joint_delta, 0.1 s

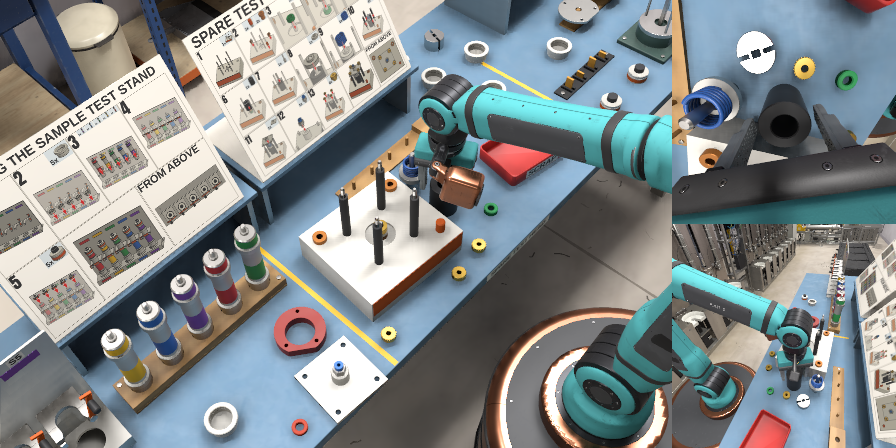R joints 12 -13 123 0 71 -113, 493 -92 65, 0 0 -100, -98 -19 0, 72. Camera 134 782 1216, 35 -49 -80, -86 -50 -7

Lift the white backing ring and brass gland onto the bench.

R500499496500506500500
